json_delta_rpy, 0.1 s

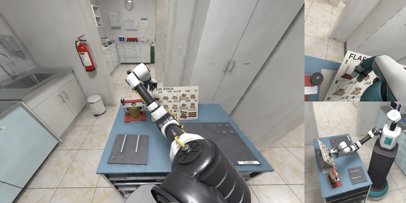R 466 -548 1149, -1 -1 -100, 25 -97 0, 52, tips 15 13 124, 24 81 125, 6 80 125, -10 40 66, -21 39 60. Base. Head -51 38. Camera 47 -73 1558, 50 -61 -62, -77 -63 0

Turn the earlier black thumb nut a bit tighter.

{}
